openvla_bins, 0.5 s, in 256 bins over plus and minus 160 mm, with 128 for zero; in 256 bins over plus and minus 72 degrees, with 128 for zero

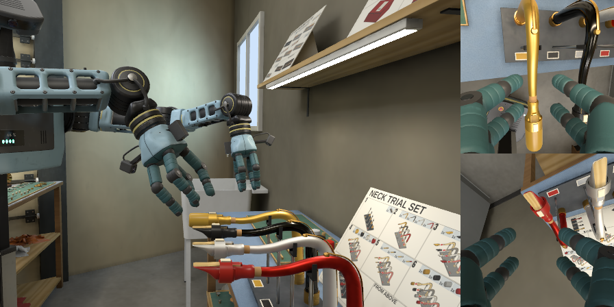R -63 74 585, 54 83 -13, 34 -7 94, 44, tips 19 -30 131, 19 30 131, -19 31 131, -19 -30 131. L 49 84 927, 15 98 -15, 9 -17 -98, 30, tips 19 23 131, 19 -23 131, -19 -23 131, -19 23 131. Base. Camera 427, 1 -100 -7

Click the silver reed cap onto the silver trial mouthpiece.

129 128 129 128 128 128 101 128 128 128 128 128 128 128 128 128 128 128 128 129 129 129 128 128 128 69 128 128 128 128 128 128 128 128 128 128 128 128 156 184 136
